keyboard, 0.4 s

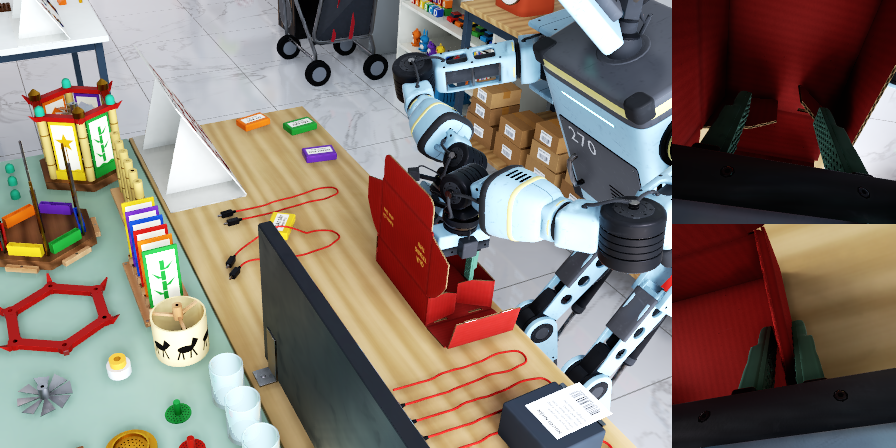R 174 946 1335, -52 83 -20, -36 1 93, 17. L 242 909 1160, 0 100 0, 93 0 37, 60. Base. Camera 987, 1 56 83, 100 -1 0

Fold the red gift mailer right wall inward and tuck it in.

R> x2
